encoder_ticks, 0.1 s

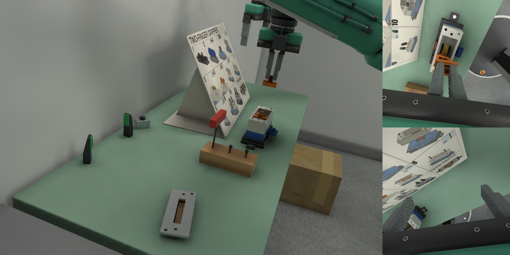R joints 96 27 -83 82 -86 100 -124, 658 -127 1029, 0 0 -100, 0 -100 0, 110. L joints 111 29 -104 118 105 -80 22, 463 71 986, 0 1 -100, -89 -46 -1, 9. Torso joints 578. Camera 27 927 1217, 58 -71 -41, -74 -67 12
3135,2359,1101,2986,1067,3185,634,110,3312,2384,869,3391,3238,1140,2303,9,578

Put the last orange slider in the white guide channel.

3134,2359,1101,2987,1066,3184,635,110,3261,2360,839,3387,3172,1183,2261,0,579
